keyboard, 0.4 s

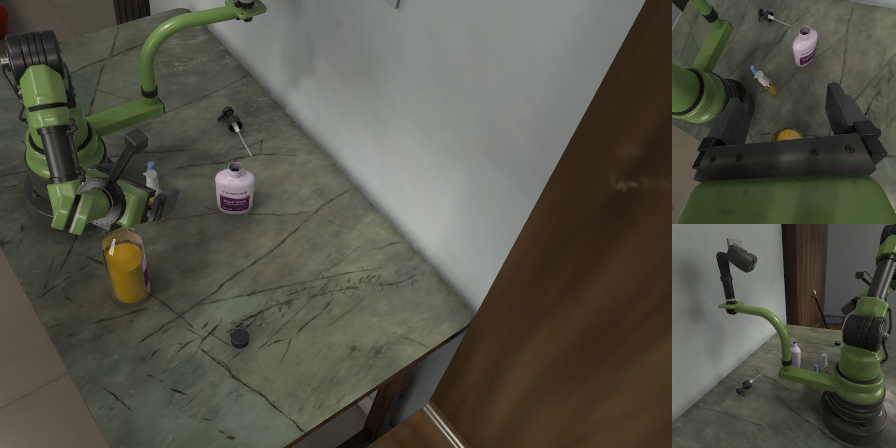R -205 826 711, 31 56 77, 92 3 -39, 94. Camera 1067, 10 77 63, 99 -12 0

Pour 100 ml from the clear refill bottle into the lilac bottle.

> a25 f10 s26 i7 e13 l5
